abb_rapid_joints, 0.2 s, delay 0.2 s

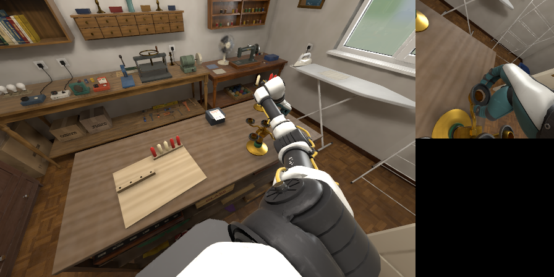R joints 29 58 58 15 -94 79, 333 -761 203, 1 5 -100, -34 -94 -5, 46, tips 15 15 125, 24 76 126, 6 76 125, -10 43 56, -22 42 51. Torso joints 442. Base. Head -37 46. Camera 56 -56 696, 55 -42 -72, -61 -79 0
MoveAbsJ [28.8,57.8,57.9,14.7,-93.8,79.1], vmax, fine, tool0;
g_MoveTo 46.1;
Set_thumb [14.9,14.9,124.6];
Set_index [23.9,76.2,125.7];
Set_middle [6.0,75.9,125.4];
Set_ring [-10.4,43.1,55.8];
Set_little [-21.9,41.8,51.1];
Set_torso [442.1];
Set_base [0.0,0.0,0.0];
Set_head [-37.4,45.8];

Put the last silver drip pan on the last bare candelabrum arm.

MoveAbsJ [30.1,56.4,55.6,12.6,-93.0,77.3], vmax, fine, tool0;
g_MoveTo 31.0;
Set_thumb [16.2,32.9,121.6];
Set_index [22.6,65.2,123.7];
Set_middle [6.0,69.0,123.1];
Set_ring [-10.1,43.0,55.8];
Set_little [-21.2,41.0,51.4];
Set_base [0.0,0.1,0.0];
Set_head [-37.3,45.8];
